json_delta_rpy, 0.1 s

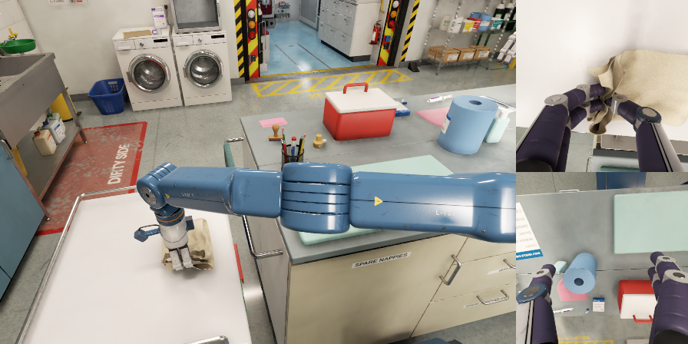R 547 -224 422, 0 0 -100, 0 100 0, 126, tips 0 -75 146, 12 74 147, -12 74 147. L 352 776 78, 0 -1 -100, 100 6 -1, 0, tips 0 10 146, 12 -4 142, -12 -3 142. Camera -136 678 676, 79 -15 -59, -21 -98 -3

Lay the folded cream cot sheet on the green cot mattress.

{"left": {"position": {"x": 2.4, "y": -0.3, "z": 7.6}, "rotation": {"roll": 0.1, "pitch": 0.0, "yaw": 0.0}}}
